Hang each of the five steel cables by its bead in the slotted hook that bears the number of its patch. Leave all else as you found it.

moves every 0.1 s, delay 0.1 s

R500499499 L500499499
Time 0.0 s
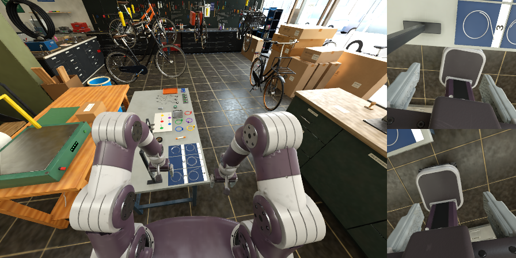C543 R537671323500600500600500501094e541549298 L458674337500600499600500501094e455555306

B500498502
B500494507
B500489514
B500483521
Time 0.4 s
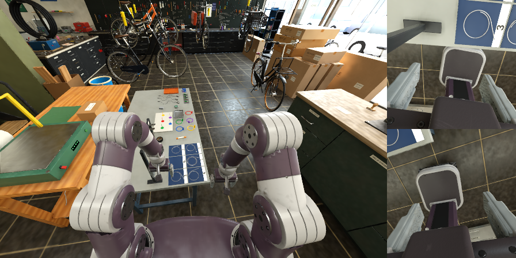C543 R538670323500600500600500501094e542549298 L458674337500600499600500501094e456555306

B499477528
B499472535
B500467541
B501461548
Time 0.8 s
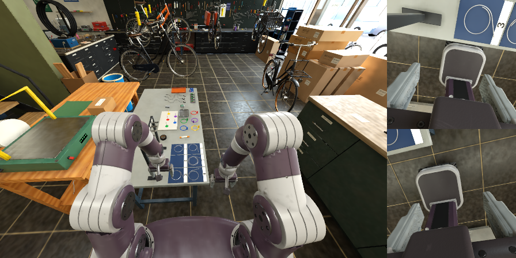C543 R538670323500600500600500501094e542549298 L458674337500600499600500501094e456555307

B501457553
B501452558
B501449563
B501445568
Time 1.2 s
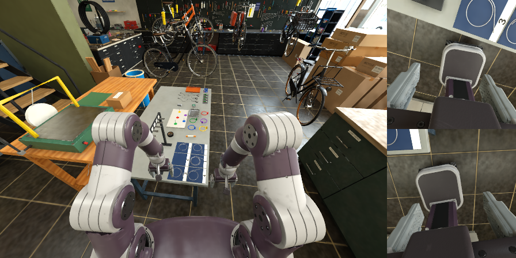C543 R537670323500600500600500501094e541549298 L458674337500600499600500501094e456555306

B501442571
B502439575
B502437578
B502436580
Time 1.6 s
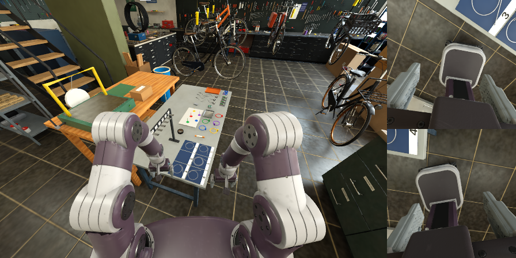C543 R537670323500600500600500501094e541549298 L458674338500600499600500501094e456555307

B503435581
B503433583
B503432584
B503433583
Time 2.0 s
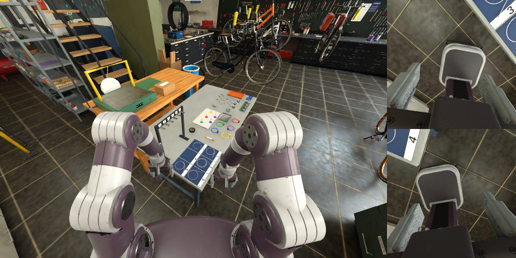C543 R537670323500600500600500501094e542549298 L458674338500600499600500501094e456555307

B502435580
B502436579
B502437578
B502439575
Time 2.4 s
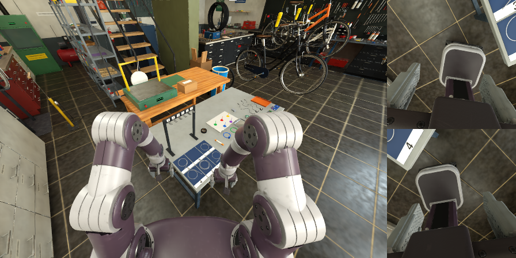C543 R537670323500600500600500501094e541549298 L458674338500600499600500501094e455555307

B502442571
B502445568
B501448564
B500453558
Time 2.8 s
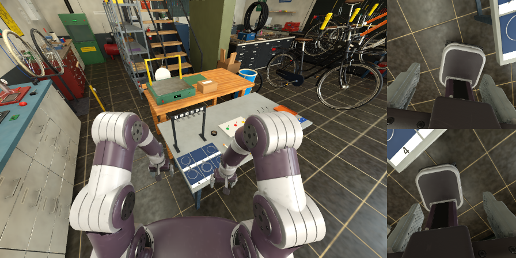C543 R537671323500600500600500501094e540549298 L457674337500600499600500501094e455555306

B500457554
B501461548
B501466542
B500471535
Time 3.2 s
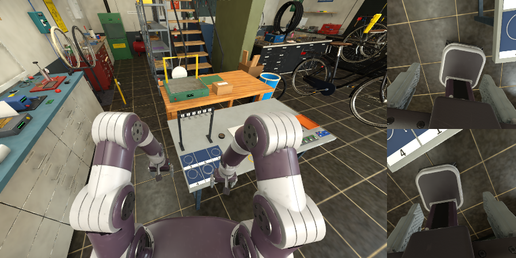C543 R537671323499600500600500501094e540549298 L457674337500600499600500501094e455555307

B499477529
B500482522
B500488515
B500494508
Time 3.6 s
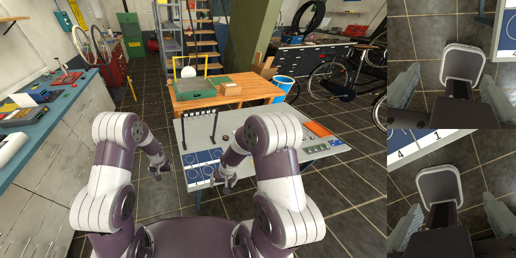C543 R537671323499600500600501501094e540549298 L457674337500600499600500501094e455555306

hold
hold
hold
hold
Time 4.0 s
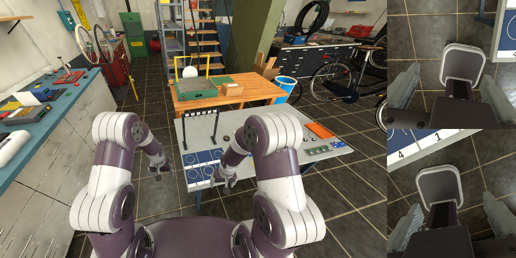C543 R537671323500600500600500501094e541549297 L458674337500600499600500501094e456555306

hold
hold
hold
hold
R500503506500493500460
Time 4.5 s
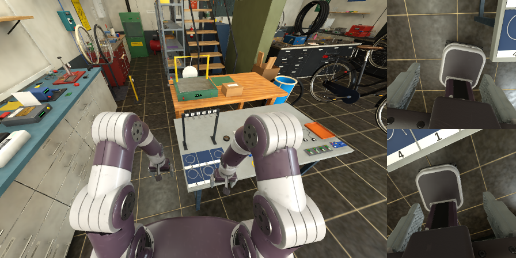C543 R537671323500600500600500501094e541549297 L458674337500600499600500501094e455555306

R500506513501485500460
R499507515501475500460
R499507514500467500462
R500507513501464500500
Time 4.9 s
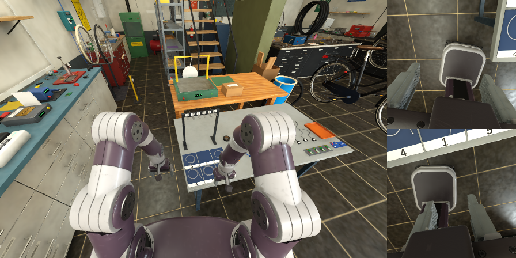C543 R537673329500600500595500530028e541553303 L458674337500600499600500501094e455555306

R500507513501464500500
R500507512501464500500
R500507512501464500500
R500508512501463500500
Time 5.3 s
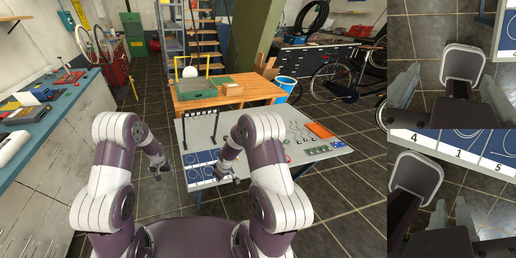C543 R537677335499600501565500576016e541556308 L458674337500600499600500501094e455554306

R500508512501463499500
R500508512501464499500
R499509511501464500500
R499510510501464500500
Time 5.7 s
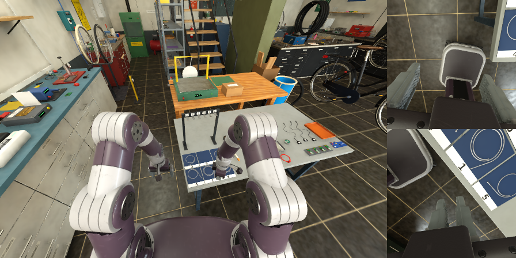C543 R537681341499600501514499599016e541561313 L458674337500600499600500501094e455554306

R500510510501464499500
R500510510500463499500
R500511510500463500500
R500511509501464500500
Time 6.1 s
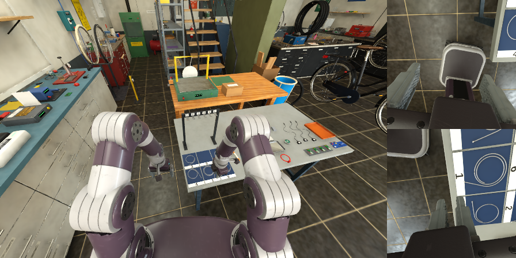C543 R537686345500600501459499591016e540566317 L458674337500600499600500501094e455554306

R500511507501464500500
R500512506500464500500
R500513506500464500500
R500514505499464500500
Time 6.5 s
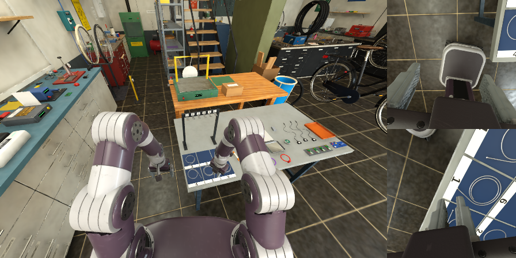C543 R537692349499600500417499555016e540572322 L458674337500600499600500501094e455554306

R500516504499466500500
R500517502499476500500
R500516501499488500500
R500510500500495500500
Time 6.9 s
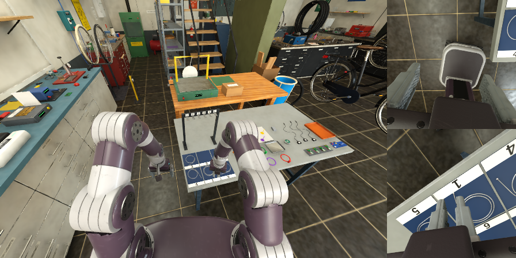C543 R537699351500600498401500516016e540579326 L458674337500600499600500501094e455554306

R500503499
hold
hold
hold
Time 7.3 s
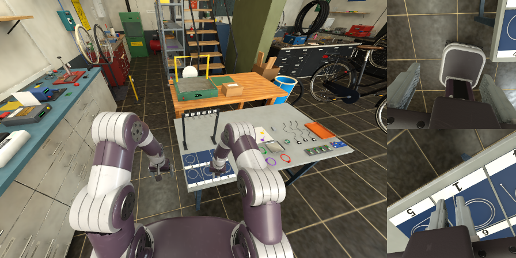C543 R537701351500600498401500513016e540580326 L458674337500600499600500501094e455554306

hold
R500499499
R500498499
hold
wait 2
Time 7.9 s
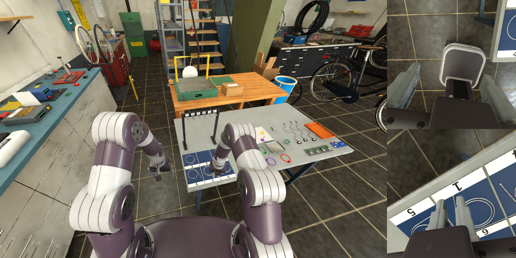C543 R537701351500600498401500513016e540580326 L458674337500600499600500501094e455554306

R499510497
R498521497
R498523498500501500500
R499520498
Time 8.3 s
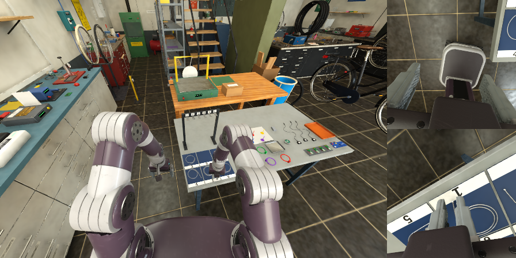C543 R536708350500600497401500514016e539586328 L458674337500600499600500501094e455554306

R500515499
R500510499
R500505498
hold
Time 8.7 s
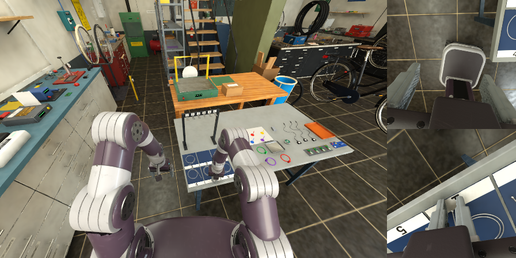C543 R536713351500600498401500514016e539590330 L458674337500600499600500501094e455554306

hold
R500502498
R500501498500500500484
hold
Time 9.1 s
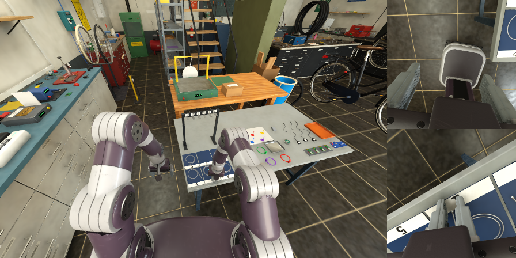C543 R536712351499600499401500514003e539590330 L458674337500600499600500501094e455555306

R501500499
hold
R501498499
R500489500501499500500
R499475502502500500500
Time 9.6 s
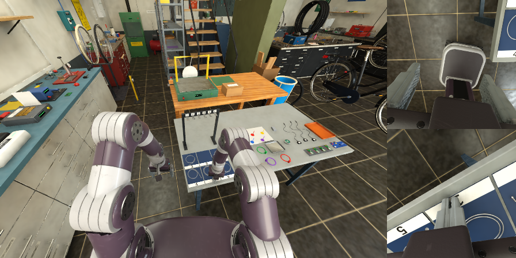C543 R536711351500600499401500514002e539588329 L458674337500600499600500501094e455554306

R496459504504507502500
R493449507505515504500
R491453509504524507500
R490462509502531510500
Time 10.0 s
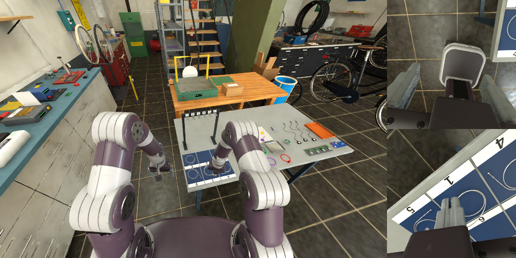C543 R533691354494600507407492535002e540572321 L458674337500600499600500501094e456554306

R489466511502534512500
R488467512502534513500
R487467513501533515500
R486468514501532516500
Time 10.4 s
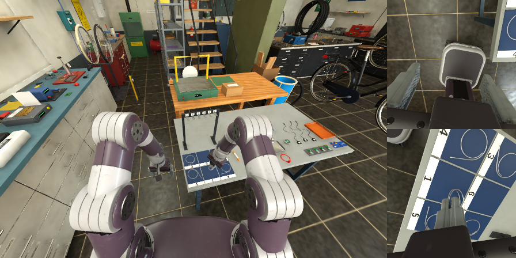C543 R528677359480597516439475575002e542563313 L458674337500600499600500501094e455554306

R485468516501532517500
R484468517501531518500
R483469519501530519500
R482469521501530520500
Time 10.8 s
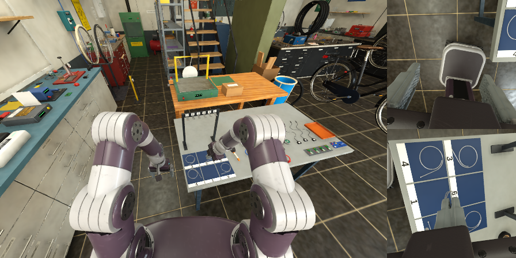C543 R521663367466589531489464593002e544557307 L458674337500600499600500501094e455554306

R482470522501529521500
R481470523501528522500e499497493
R480470525501527523500e497498496
R480471527501527524500e496500497
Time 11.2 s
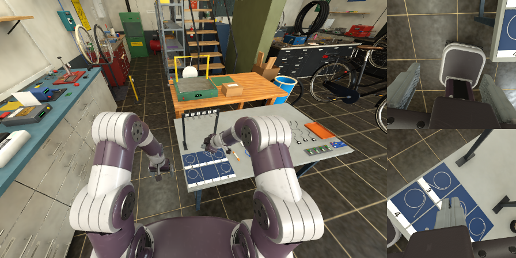C543 R512649378455575549541469585002e543556303 L458674337500600499600500501094e455555306

R480473528501526525500e495504497 Le500501500
R480473529501526525500
R480475531501525526500
R479476534502523526500
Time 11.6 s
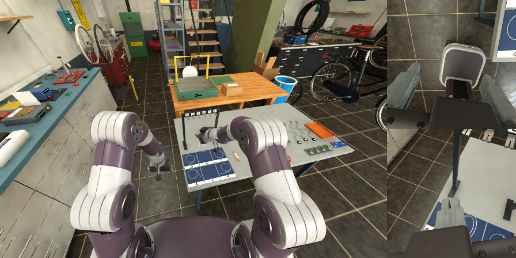C543 R505638390452558566576489565002e541557302 L458674337500600499600500501094e455554306

R478478542504518522500
R478481545506511516500
R483489537507505509500
R490495525506502503500
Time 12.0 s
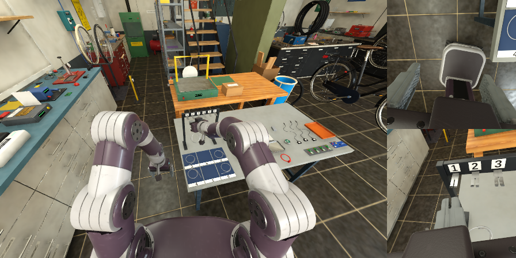C543 R495629410454539580588511546002e535566309 L458674337500600499600500501094e456554306

R495498511
R499498502
hold
hold
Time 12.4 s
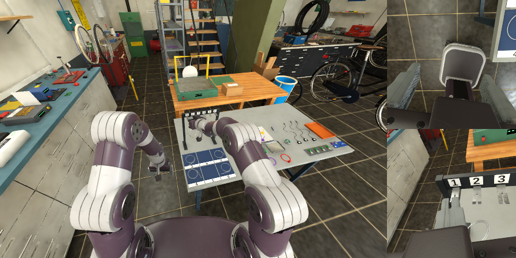C543 R494628413454536581589510545002e534568311 L458674337500600499600500501094e456554306

hold
hold
R500500498
hold
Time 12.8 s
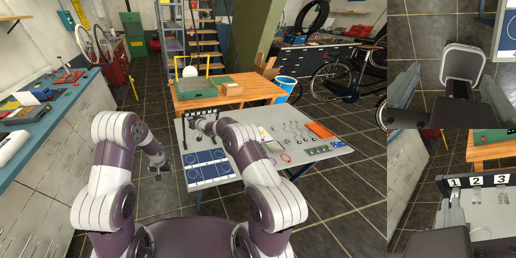C543 R494629413454536581589510545002e534568311 L458674337500600499600500501094e456554306

R500499499
R498498502
R495497504
R496498506
